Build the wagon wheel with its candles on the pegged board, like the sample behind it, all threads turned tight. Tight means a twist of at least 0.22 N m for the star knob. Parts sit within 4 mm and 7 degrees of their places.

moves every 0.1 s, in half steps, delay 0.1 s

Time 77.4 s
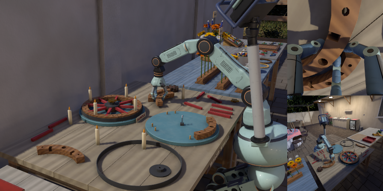C520 R524676732500600499403500525033t500469647i516513644m484514644e592579690

R501470404500502498500i496487496m505486495
R502478392498502496500
R502484390498502496500i497487496m504486495
R502486388
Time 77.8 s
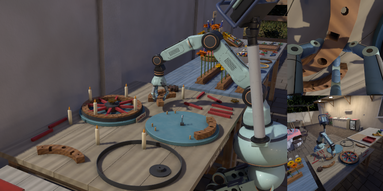C520 R524671710501600499403501526033t500468647i516512644m484512644e596571679

R502486386498500496500t500520492i499487497m503486496
R502486388498502496500
R502486388498502496500
R502486388498502496500t500521492i500487497m502486496
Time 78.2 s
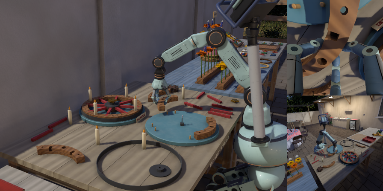C520 R525668685503600499404503527033t500467647i517512644m483512644e599566670

R502486388
R502486388498500496500
R504486388498500496500
R502488394
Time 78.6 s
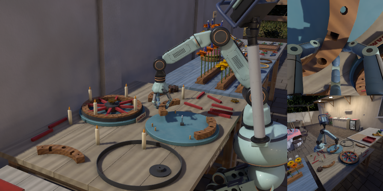C520 R525665661506600499404506528033t500467647i517511644m483512644e600563662

R501494408498502498500
R502506432
R500510458
hold
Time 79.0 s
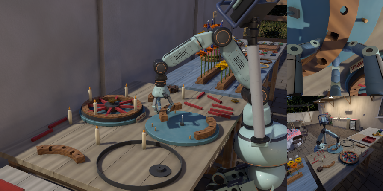C520 R526666645506600498404507528033t500467647i517511644m483512644e599564657

R500500498i501487498m501486497
hold
hold
R480502507
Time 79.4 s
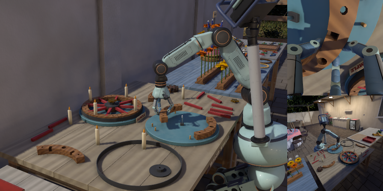C520 R526666645506600498404507528033t500467647i517511644m483512645e599564657

R457504514502500500500
R445506517504500502500
R443508517506500502500
R455512514
